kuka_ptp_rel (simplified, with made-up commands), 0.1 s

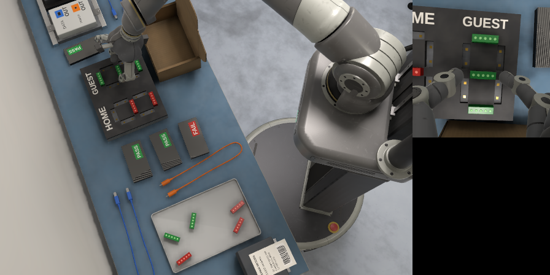R joints 21 65 13 87 20 18 7, 725 -61 80, 32 22 -92, 62 -78 3, 55, tips 0 -40 176, 30 114 165, 0 38 178, -30 112 167. Torso joints 943. Camera 285 505 1365, 8 -30 -95, -97 -25 0

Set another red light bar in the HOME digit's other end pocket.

PTP_REL {A1 -0.09, A2 -1.36, A3 0.97, A4 2.50, A5 -0.29, A6 -0.88, A7 -0.72}
GRIP(55.7)
SET_index({index_x 0.0, index_y 2.6, index_z -2.4})
SET_ring({ring_x 0.0, ring_y 1.1, ring_z -0.9})
